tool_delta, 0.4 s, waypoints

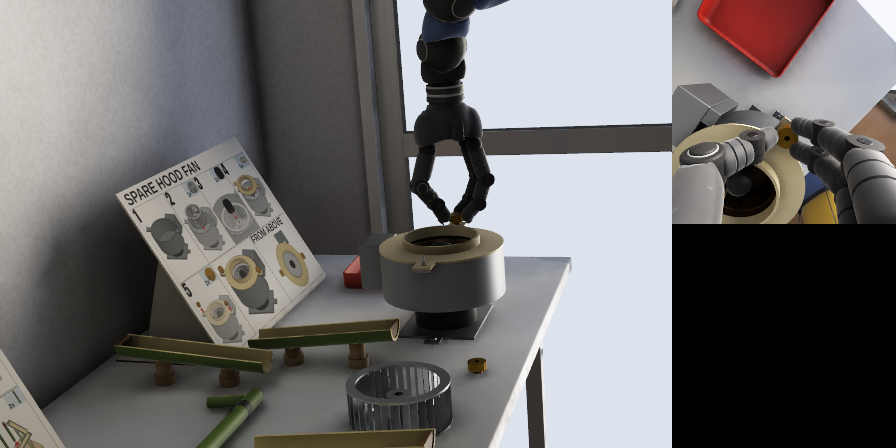R 150 459 1765, 1 100 1, 96 -1 29, 12, tips 0 -18 176, 15 17 177, -15 17 178. Base. Camera 1412, -2 26 97, 100 9 0

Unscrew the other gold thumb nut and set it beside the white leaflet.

R498501500500500420488t500509496i500494498m500491497 B500500500
